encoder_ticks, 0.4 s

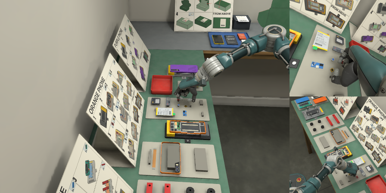R joints 115 62 -122 113 64 -55 65, 555 -231 32, 0 3 -100, 100 -6 -1, 9, tips 17 30 107, 18 65 108, 7 44 74, -10 40 66, -22 39 59. Torso joints 558. Base. Camera 379 825 833, 27 -76 -59, -94 -33 -2
3359,2756,661,3337,2778,1418,2784,9,17,30,107,18,65,108,7,44,74,-10,40,66,-22,39,59,558,0,0,2048

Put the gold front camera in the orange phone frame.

3341,2797,669,3284,2941,1560,2373,8,18,30,106,18,61,107,7,44,74,-10,40,65,-21,39,59,557,0,0,2048
